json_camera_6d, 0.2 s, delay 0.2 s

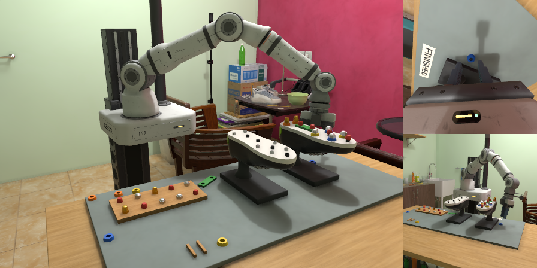R 400 43 1089, -8 98 15, 87 14 -47, 34. Base. Camera 445, -2 -95 -30
{"arm": {"position": [0.400, 0.043, 1.089], "rotation": [0.486, -0.096, 0.868, 0.870, 0.144, -0.471], "gripper": 0.034}, "base": [0.000, 0.000, 0.000]}

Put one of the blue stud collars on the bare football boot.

{"arm": {"position": [0.395, 0.051, 1.076], "rotation": [0.659, -0.033, 0.751, 0.741, 0.197, -0.641], "gripper": 0.034}, "base": [0.000, 0.000, 0.000]}
